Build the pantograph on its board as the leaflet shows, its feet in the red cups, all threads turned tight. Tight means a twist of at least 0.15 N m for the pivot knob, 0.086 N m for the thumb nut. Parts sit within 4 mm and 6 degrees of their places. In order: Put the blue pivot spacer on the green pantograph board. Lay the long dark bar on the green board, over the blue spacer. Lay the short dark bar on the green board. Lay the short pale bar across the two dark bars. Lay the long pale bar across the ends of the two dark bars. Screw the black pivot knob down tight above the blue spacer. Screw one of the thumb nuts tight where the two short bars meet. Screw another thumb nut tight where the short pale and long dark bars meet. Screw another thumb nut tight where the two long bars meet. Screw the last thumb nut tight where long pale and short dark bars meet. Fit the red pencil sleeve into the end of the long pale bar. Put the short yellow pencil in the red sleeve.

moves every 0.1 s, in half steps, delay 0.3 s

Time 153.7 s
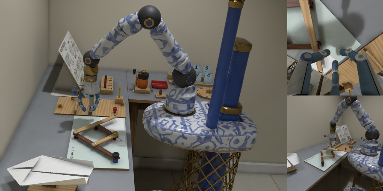C524 R454693639501600500462500592030t500477646i520511647m480512647e513576621

R436500562500390500500
R435500564498390500500
R433500568500390500500
R429500569500390502500
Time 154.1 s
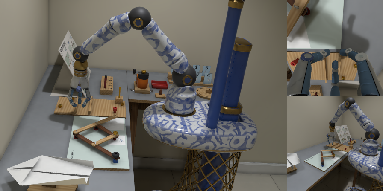C524 R440693652500600500406500533030t500477646i520511647m480512647e504580634

R431504567500396502500
R438510562500408502500
R455518543500432502500
R474522524500456502500
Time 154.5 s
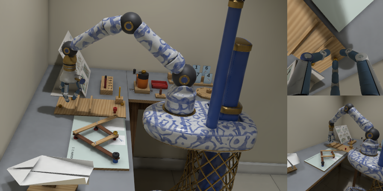C524 R425693667500600500411500454030t500477646i520511647m480512647e495590648

R489518509500476502500e490518503
R498512502500488500500
hold
hold
